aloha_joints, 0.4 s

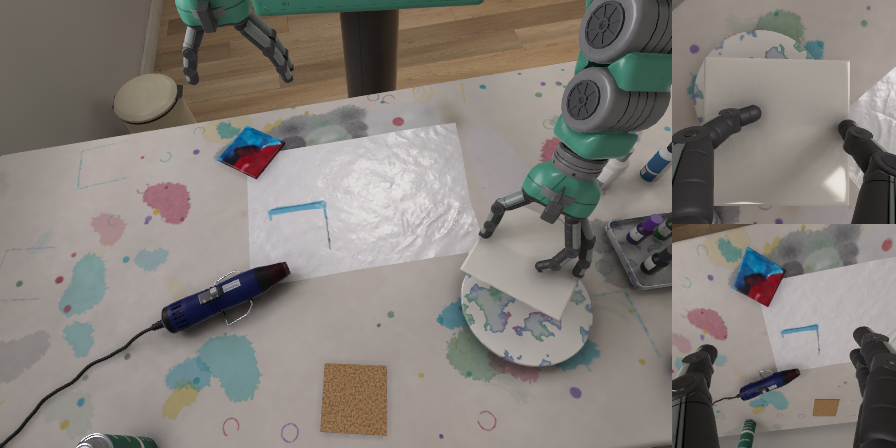R joints -14 8 8 19 -16 26 -83, 606 -174 1013, 0 0 -100, -6 100 0, 126, tips 0 -75 146, 12 74 147, -12 74 147. L joints -13 17 18 15 -6 16 39, 816 261 842, 36 -19 -91, -54 -84 -3, 98, tips 0 62 146, 12 -29 147, -12 -77 143. Camera 1101 48 1439, -48 -12 -87, -6 99 -10
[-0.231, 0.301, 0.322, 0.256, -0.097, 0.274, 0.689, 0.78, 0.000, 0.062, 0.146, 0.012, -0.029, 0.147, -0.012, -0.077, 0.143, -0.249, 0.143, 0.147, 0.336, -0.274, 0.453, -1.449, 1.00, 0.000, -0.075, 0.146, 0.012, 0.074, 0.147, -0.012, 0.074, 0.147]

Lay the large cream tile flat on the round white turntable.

[-0.200, 0.375, 0.268, 0.185, 0.096, 0.306, 0.619, 0.67, 0.000, 0.028, 0.147, 0.012, -0.029, 0.146, -0.012, -0.034, 0.148, -0.250, 0.143, 0.148, 0.335, -0.274, 0.454, -1.449, 1.00, 0.000, -0.075, 0.146, 0.012, 0.074, 0.147, -0.012, 0.074, 0.147]
